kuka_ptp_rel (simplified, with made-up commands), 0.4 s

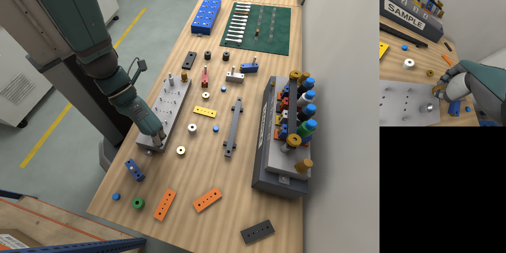R joints 6 73 125 -53 2, 430 -22 72, -3 2 -100, 99 -13 -3, 13, tips 16 32 125, 21 60 125, 4 62 125. Torso joints 884. Base. Camera 679 -115 524, -37 34 -86, 73 68 -5

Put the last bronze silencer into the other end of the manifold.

PTP_REL {A1 0.23, A2 0.55, A3 -0.68, A4 0.12, A5 -0.19}
GRIP(0.4)
